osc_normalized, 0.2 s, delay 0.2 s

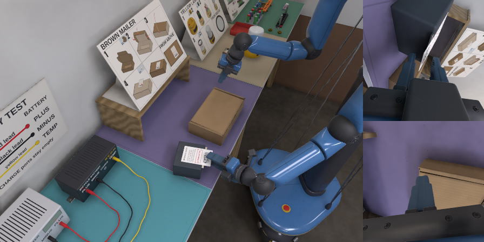R 459 -224 131, 28 -10 -96, -91 31 -29, 0. L 565 178 80, 63 -72 -30, 32 -10 94, 30. Base. Camera 748 793 1012, -7 -66 -75, -100 10 1

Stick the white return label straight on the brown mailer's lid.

[0.000, 0.000, 0.000, 0.000, 0.000, 0.000, 0.98, 0.003, -0.002, 0.003, 0.000, 0.000, 0.000, 1.00, 0.000, 0.000, 0.000]
